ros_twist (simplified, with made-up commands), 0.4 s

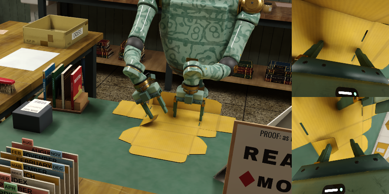R 571 -63 58, 0 53 -84, 0 84 54, 60. L 469 49 15, 1 0 -100, -2 100 0, 103. Base. Camera 2110 259 839, -88 -22 -41, -26 96 5

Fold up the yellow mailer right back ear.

right_twist: {linear: {x: 0.003, y: -0.111, z: 0.019}, angular: {x: -0.62, y: 0.01, z: 0.00}}
right_gripper: {position: 0.050}
left_twist: {linear: {x: 0.000, y: 0.000, z: 0.000}, angular: {x: 0.00, y: 0.00, z: 0.00}}
left_gripper: {position: 0.103}
cmd_vel: {linear: {x: 0.000, y: 0.000}, angular: {z: 0.000}}
